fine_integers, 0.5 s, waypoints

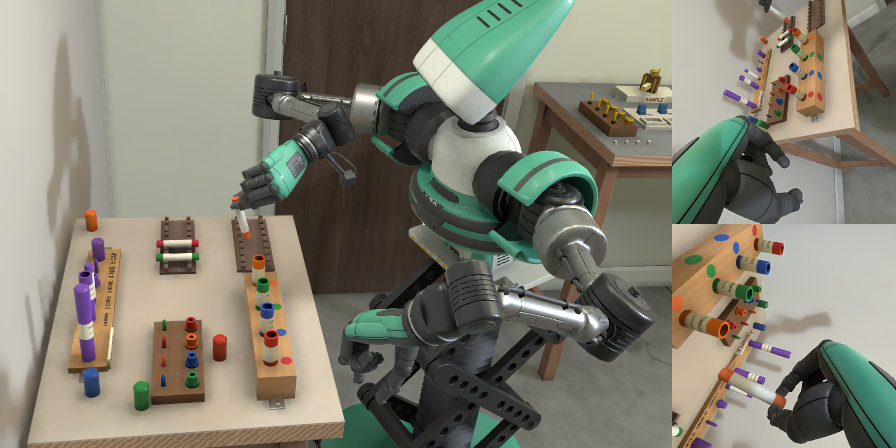R 507 -65 188, 73 -44 -52, 50 87 -3, 2, tips 16 34 124, 16 58 126, 6 44 67, -10 41 60, -21 40 54. L 526 422 186, 18 3 -98, -23 97 -1, 14, tips 15 -26 125, 15 -67 126, 6 -43 74, -10 -40 66, -22 -39 59. Base. Camera 956 1001 843, -45 -73 -51, -88 47 9
50700,-6472,18842,5324,20707,-3398,240,1610,3363,12424,1566,5832,12601,649,4375,6673,-982,4098,5991,-2129,4009,5445,52608,42188,18643,-3384,29407,164,1436,1504,-2584,12459,1501,-6708,12568,636,-4332,7403,-1027,-4003,6613,-2167,-3864,5932,0,0,0

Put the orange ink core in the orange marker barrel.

48612,-944,18722,5121,17930,-3858,12,1690,3946,12259,1620,5280,12444,641,4365,6649,-991,4113,5957,-2092,4010,5449,52608,42186,18664,-3385,29403,150,1407,1441,-2586,12422,1474,-6747,12571,627,-4351,7485,-1036,-4013,6632,-2143,-3861,5931,-7,-5,-1
